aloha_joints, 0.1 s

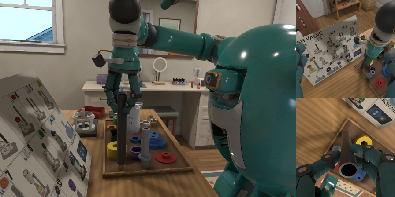R joints 107 22 -68 76 94 -97 129, 458 79 187, 1 0 -100, 62 -79 0, 14, tips 0 -15 145, 12 16 146, -12 16 146. L joints 56 95 4 126 -78 69 -66, 425 231 425, 70 -45 -56, -57 -82 -4, 126, tips 0 75 145, 12 -74 147, -12 -74 147. Torso joints 468. Base. Camera 495 589 333, -19 -95 -23, -98 18 5
[0.971, 1.658, 0.077, 2.202, -1.361, 1.206, -1.158, 1.00, 0.000, 0.075, 0.145, 0.012, -0.074, 0.147, -0.012, -0.074, 0.147, 1.874, 0.378, -1.178, 1.321, 1.641, -1.697, 2.250, 0.11, 0.000, -0.015, 0.145, 0.012, 0.016, 0.146, -0.012, 0.016, 0.146, 0.468, 0.000, 0.000, 0.000]

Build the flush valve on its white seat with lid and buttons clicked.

[0.972, 1.659, 0.079, 2.202, -1.359, 1.206, -1.157, 1.00, 0.000, 0.075, 0.145, 0.012, -0.074, 0.147, -0.012, -0.074, 0.147, 1.937, 0.396, -1.171, 1.294, 1.696, -1.727, 2.241, 0.00, 0.000, 0.002, 0.137, 0.012, 0.004, 0.142, -0.012, 0.003, 0.141, 0.468, 0.000, 0.000, 0.000]
